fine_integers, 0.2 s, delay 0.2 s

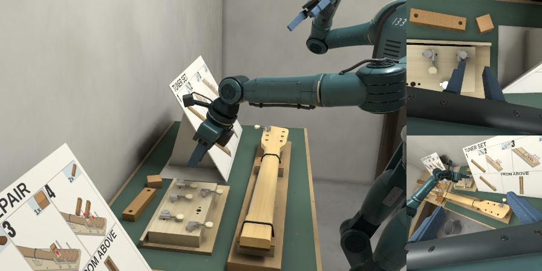R 366 -75 394, 56 66 -50, 51 -75 -43, 110. L 612 357 103, 46 -10 -88, -19 -98 1, 31. Base. Camera 418 1306 533, 17 -92 -35, -98 -18 -1
36627,-7454,39424,-22382,-3982,-10131,11000,61216,35732,10324,29818,-2879,7466,3124,0,0,0

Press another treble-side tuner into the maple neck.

36638,-7457,39447,-22373,-3982,-10126,11000,64624,37865,8136,30442,-70,7741,3124,-5,27,0
